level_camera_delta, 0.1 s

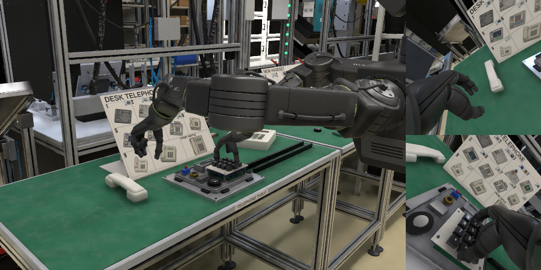R 80 440 1154, 0 100 1, -71 -1 70, 67, tips 13 0 104, 20 79 106, 5 79 105, -8 34 48, -18 34 43. L -138 334 935, 2 100 1, 88 -1 -48, 31, tips 13 -17 104, 20 -61 105, 5 -62 105, -8 -34 56, -18 -33 50. Base. Camera 506, 0 29 96, 100 0 0

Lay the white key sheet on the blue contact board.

R500504500500500500486t501520500i499489501m500491500r500500500l500500500 L500500500500500500501t500500500m500500500r500500500l500500500 B500500500
